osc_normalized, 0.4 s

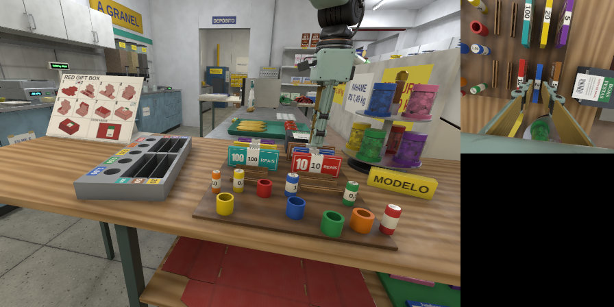R 845 -625 112, -1 1 -100, 100 0 -1, 26. Camera 189 -479 275, 92 17 -34, 20 -98 4

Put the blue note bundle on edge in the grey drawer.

[-0.001, -0.002, -0.007, 0.001, -0.009, 0.005, 0.70]
